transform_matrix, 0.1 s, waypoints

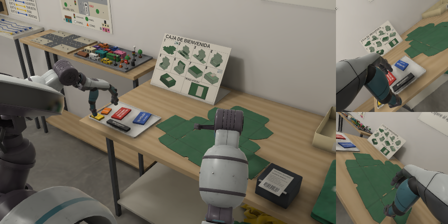R 851 -116 114, 14 7 -99, 91 38 16, 71, tips 22 11 153, 30 103 155, 6 102 154. L 779 434 127, 12 -3 -99, -98 15 -12, 89, tips 22 -3 154, 30 -112 155, 6 -113 154. Base. Camera -97 -578 898, 68 51 -52, 60 -80 -1
right matrix: -0.386 0.912 0.139 0.851 0.922 0.380 0.070 -0.116 0.011 0.155 -0.988 0.114; gripper: 0.071; thumb: 0.022 0.011 0.153; index: 0.030 0.103 0.155; middle: 0.006 0.102 0.154
left matrix: -0.150 -0.982 0.116 0.779 -0.988 0.147 -0.033 0.434 0.016 -0.120 -0.993 0.127; gripper: 0.089; thumb: 0.022 -0.003 0.154; index: 0.030 -0.112 0.155; middle: 0.006 -0.113 0.154
base: 0.000 0.000 0.000

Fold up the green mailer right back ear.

right matrix: -0.458 0.871 0.179 0.901 0.889 0.446 0.105 -0.141 0.012 0.207 -0.978 0.113; gripper: 0.059; thumb: 0.022 0.021 0.153; index: 0.030 0.099 0.155; middle: 0.006 0.098 0.154
left matrix: -0.155 -0.979 0.131 0.823 -0.988 0.151 -0.035 0.399 0.015 -0.134 -0.991 0.123; gripper: 0.081; thumb: 0.022 -0.009 0.154; index: 0.030 -0.108 0.155; middle: 0.006 -0.108 0.154
base: 0.001 0.000 -0.001
